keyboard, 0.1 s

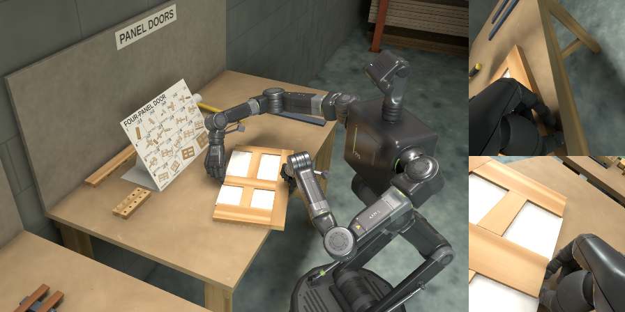R -29 1082 1419, 21 98 -5, -22 0 -98, 0, tips 12 40 122, 15 65 126, 6 44 74, -10 40 66, -22 39 60. L 223 1083 1363, -22 98 4, -21 0 -98, 3, tips 21 -33 125, 19 -58 125, 6 -43 74, -10 -40 66, -22 -39 60. Base. Camera 1100, 1 57 82, 100 -1 0

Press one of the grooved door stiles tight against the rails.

R> a10 r2 w4 e1 j1 z4 thumb 1 -2 1 L> d10 f2 w2 e1 l1 thumb -3 0 -1 index -1 -1 1
